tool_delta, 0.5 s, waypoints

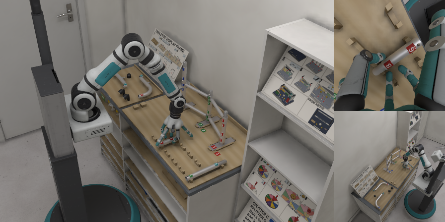R 35 1445 1651, -13 99 -9, -52 1 86, 44, tips 0 -28 147, 113 -37 129, 18 25 146, -18 25 147, -112 -37 129. Base. Camera 1488, 0 60 80, 100 -1 0

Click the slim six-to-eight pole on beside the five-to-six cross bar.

R500500503500500500486t500504499i500500500m495493500r505493500l500500501
